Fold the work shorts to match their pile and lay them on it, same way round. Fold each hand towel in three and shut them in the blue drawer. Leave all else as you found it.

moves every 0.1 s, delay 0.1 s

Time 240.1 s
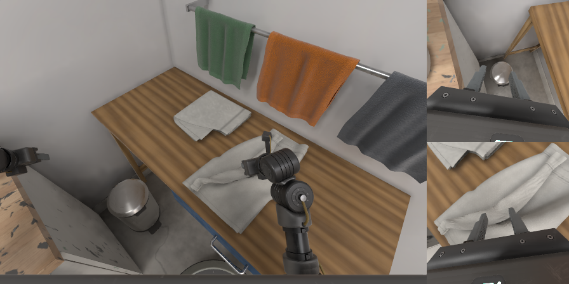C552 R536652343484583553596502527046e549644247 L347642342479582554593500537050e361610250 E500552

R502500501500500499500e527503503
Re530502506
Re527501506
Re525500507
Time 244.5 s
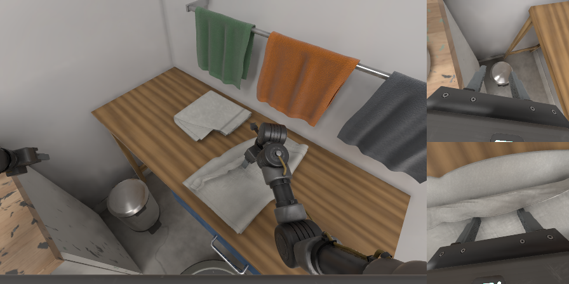C552 R539673361490598515583500556079e554636278 L347642342479582554593500537050e361610250 E500552

R488500511499500500500
R488500511
R489500511
R489500512
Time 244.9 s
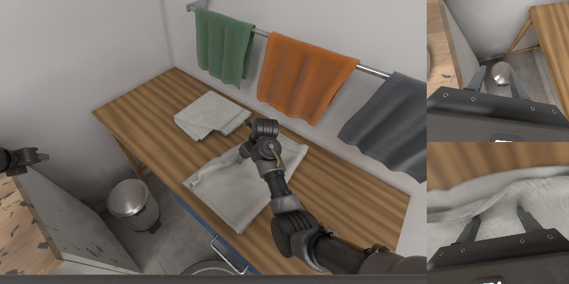C552 R534673366490598514583501555079e551633283 L347643342479582554593500537050e361610250 E500552

R489499512
R488499512
R488500511
R489500512
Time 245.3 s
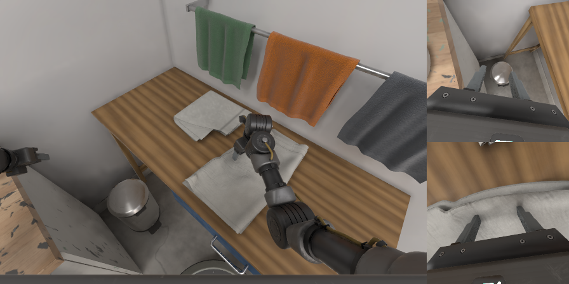C552 R529673370490598514583501556079e549630287 L347643342479582554593500537050e361610250 E500552

R489500512
R489499512
R489499512
R489499512
